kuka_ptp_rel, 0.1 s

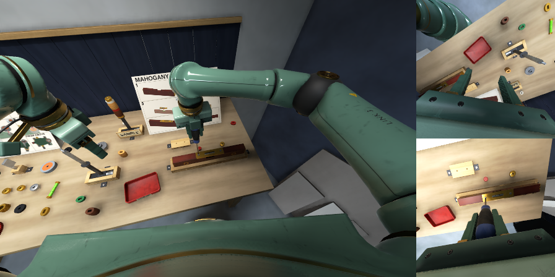R joints 84 8 -87 91 117 -113 -72, 418 22 230, 1 -2 -100, 21 -98 2, 29. L joints 52 67 -39 131 140 -139 -103, 334 307 290, 0 -1 -100, 54 84 0, 60. Torso joints 441. Base. Head -4 54. Camera 108 -4 629, 58 -4 -81, -6 -100 0

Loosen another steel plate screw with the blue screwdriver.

R: PTP_REL {A1 -1.28, A2 -0.19, A3 1.52, A4 0.01, A5 -0.24, A6 -1.97, A7 -10.65}
R: GRIP(0.0)
